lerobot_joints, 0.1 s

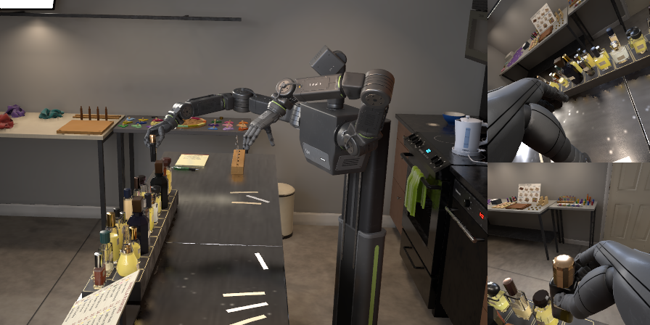R joints 105 64 -110 79 101 -30 52, 665 -359 1191, 31 61 -73, 90 -43 2, 16, tips 13 27 104, 18 55 105, 4 56 105, -11 50 101, -23 52 92. L joints -17 136 43 124 101 -60 67, 448 171 1307, 0 0 -100, -100 0 0, 81, tips 13 10 103, 18 -89 104, 3 -89 105, -11 -90 102, -24 -88 86. Torso joints 840. Base. Camera 1278 1935 1810, -39 -88 -28, -92 40 2
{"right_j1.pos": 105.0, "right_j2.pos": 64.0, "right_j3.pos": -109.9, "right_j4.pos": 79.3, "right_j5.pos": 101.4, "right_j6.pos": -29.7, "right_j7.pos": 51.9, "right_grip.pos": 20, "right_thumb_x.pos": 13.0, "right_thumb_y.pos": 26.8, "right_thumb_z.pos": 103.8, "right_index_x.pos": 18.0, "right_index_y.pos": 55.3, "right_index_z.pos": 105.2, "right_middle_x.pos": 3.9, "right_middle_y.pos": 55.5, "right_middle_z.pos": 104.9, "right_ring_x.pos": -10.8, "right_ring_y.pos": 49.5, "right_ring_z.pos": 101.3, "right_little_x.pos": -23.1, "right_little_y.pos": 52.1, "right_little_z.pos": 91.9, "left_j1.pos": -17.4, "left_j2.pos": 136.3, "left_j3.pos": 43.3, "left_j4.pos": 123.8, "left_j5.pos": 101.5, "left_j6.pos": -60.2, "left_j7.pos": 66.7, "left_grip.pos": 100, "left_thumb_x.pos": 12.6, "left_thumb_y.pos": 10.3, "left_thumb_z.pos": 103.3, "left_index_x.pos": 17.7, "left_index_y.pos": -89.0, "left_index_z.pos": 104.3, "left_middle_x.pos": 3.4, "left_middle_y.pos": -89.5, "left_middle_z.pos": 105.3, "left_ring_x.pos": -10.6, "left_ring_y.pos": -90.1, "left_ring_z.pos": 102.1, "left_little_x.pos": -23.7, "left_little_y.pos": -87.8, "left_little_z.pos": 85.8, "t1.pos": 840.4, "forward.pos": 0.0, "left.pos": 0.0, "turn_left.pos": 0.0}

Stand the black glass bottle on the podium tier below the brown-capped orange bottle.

{"right_j1.pos": 93.5, "right_j2.pos": 60.8, "right_j3.pos": -106.9, "right_j4.pos": 72.2, "right_j5.pos": 107.4, "right_j6.pos": -22.4, "right_j7.pos": 42.2, "right_grip.pos": 1, "right_thumb_x.pos": 17.7, "right_thumb_y.pos": 57.8, "right_thumb_z.pos": 88.7, "right_index_x.pos": 17.1, "right_index_y.pos": 35.6, "right_index_z.pos": 97.7, "right_middle_x.pos": 3.9, "right_middle_y.pos": 45.4, "right_middle_z.pos": 100.7, "right_ring_x.pos": -10.7, "right_ring_y.pos": 48.7, "right_ring_z.pos": 101.0, "right_little_x.pos": -23.1, "right_little_y.pos": 52.3, "right_little_z.pos": 91.9, "left_j1.pos": -17.4, "left_j2.pos": 136.3, "left_j3.pos": 43.3, "left_j4.pos": 123.7, "left_j5.pos": 101.5, "left_j6.pos": -60.2, "left_j7.pos": 66.6, "left_grip.pos": 100, "left_thumb_x.pos": 12.6, "left_thumb_y.pos": 10.3, "left_thumb_z.pos": 103.3, "left_index_x.pos": 17.8, "left_index_y.pos": -89.0, "left_index_z.pos": 104.3, "left_middle_x.pos": 3.4, "left_middle_y.pos": -89.5, "left_middle_z.pos": 105.3, "left_ring_x.pos": -10.6, "left_ring_y.pos": -90.1, "left_ring_z.pos": 102.1, "left_little_x.pos": -23.7, "left_little_y.pos": -87.8, "left_little_z.pos": 85.8, "t1.pos": 840.4, "forward.pos": 0.0, "left.pos": 0.0, "turn_left.pos": 0.0}
